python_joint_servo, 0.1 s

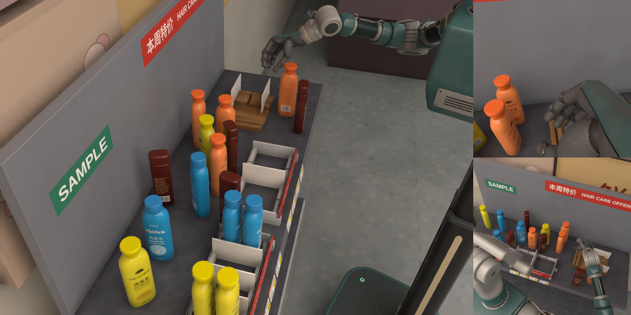R joints 40 41 -43 108 43 -56 69, 596 -52 280, 11 61 -78, 99 -13 4, 26, tips 15 26 124, 21 67 126, 4 67 125, -12 68 122, -27 70 109. Torso joints 879. Base. Camera 11 1064 975, 41 -64 -65, -84 -54 1
arm.servo_j([0.702, 0.722, -0.758, 1.886, 0.746, -0.979, 1.207])
arm.gripper.move(0.026)
arm.move_thumb(0.015, 0.026, 0.124)
arm.move_index(0.021, 0.067, 0.126)
arm.move_middle(0.004, 0.067, 0.125)
arm.move_ring(-0.012, 0.068, 0.122)
arm.move_little(-0.027, 0.070, 0.109)
torso.move(0.879)
base.move(0.000, 0.000, 0.000)

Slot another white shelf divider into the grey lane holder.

arm.servo_j([0.702, 0.723, -0.758, 1.888, 0.745, -0.979, 1.208])
arm.move_thumb(0.015, 0.026, 0.125)
arm.move_index(0.021, 0.068, 0.126)
arm.move_middle(0.004, 0.067, 0.126)
base.move(0.021, -0.045, 0.000)
